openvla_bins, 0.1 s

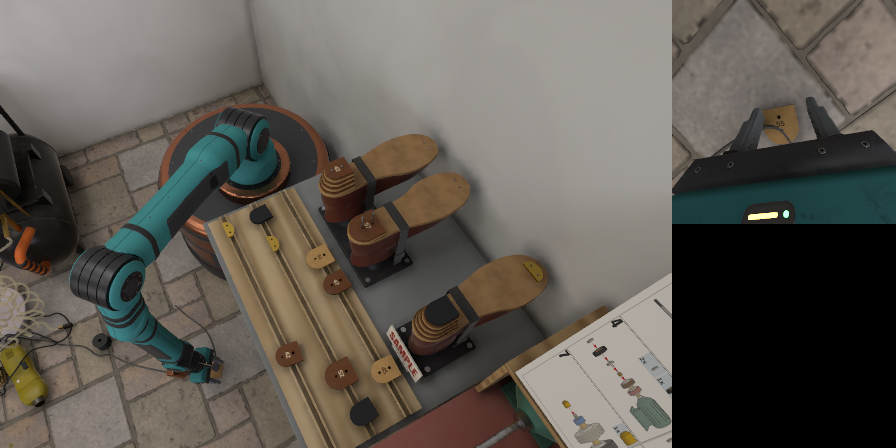R -416 522 1633, 36 48 80, -2 86 -50, 60. Camera 1707, 0 -50 -86

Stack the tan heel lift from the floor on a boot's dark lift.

128 128 129 128 126 128 138
